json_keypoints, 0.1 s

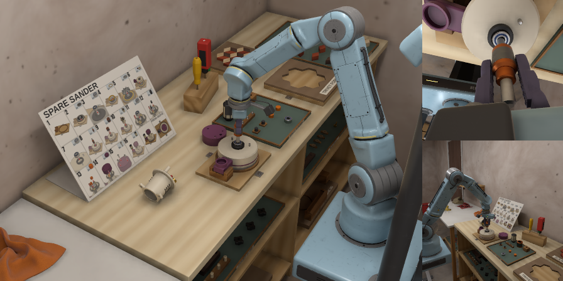R 504 -44 960, 1 0 -100, 50 -87 0, 27. Base. Camera -183 1172 1948, 44 -67 -60, -84 -54 -1
{"arm": {"points": [502.7, -43.8, 1080.1, 492.2, -23.4, 960.0, 515.5, -64.0, 960.2]}, "base": [0.0, 0.0, 0.000]}

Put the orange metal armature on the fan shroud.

{"arm": {"points": [502.6, -43.6, 1076.1, 498.8, -34.9, 956.0, 508.9, -52.5, 956.1]}}
